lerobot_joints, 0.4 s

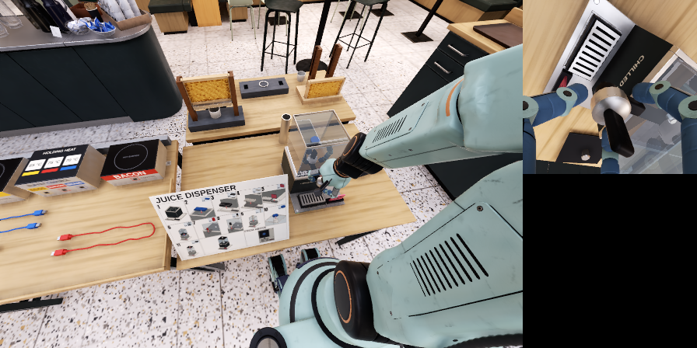R joints 17 -2 146 24 15 -43, 289 -75 185, 24 0 -97, 97 6 24, 49, tips 0 -32 146, 29 16 146, -28 17 146. Torso joints 247. Base. Camera 40 197 739, 50 -10 -86, -19 -98 0
{"j1.pos": 16.8, "j2.pos": -2.5, "j3.pos": 146.2, "j4.pos": 24.4, "j5.pos": 15.5, "j6.pos": -42.6, "grip.pos": 35, "thumb_x.pos": 0.0, "thumb_y.pos": -32.1, "thumb_z.pos": 146.4, "index_x.pos": 28.5, "index_y.pos": 16.3, "index_z.pos": 146.4, "middle_x.pos": -28.0, "middle_y.pos": 16.6, "middle_z.pos": 146.1, "t1.pos": 247.0, "forward.pos": 0.0, "left.pos": 0.0, "turn_left.pos": 0.0}

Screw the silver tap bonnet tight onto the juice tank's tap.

{"j1.pos": 16.5, "j2.pos": -2.1, "j3.pos": 145.4, "j4.pos": 21.0, "j5.pos": 16.8, "j6.pos": -42.7, "grip.pos": 29, "thumb_x.pos": 0.0, "thumb_y.pos": -28.1, "thumb_z.pos": 146.4, "index_x.pos": 24.5, "index_y.pos": 14.2, "index_z.pos": 146.4, "middle_x.pos": -25.0, "middle_y.pos": 14.6, "middle_z.pos": 146.1, "t1.pos": 247.0, "forward.pos": 0.0, "left.pos": 0.0, "turn_left.pos": 0.0}
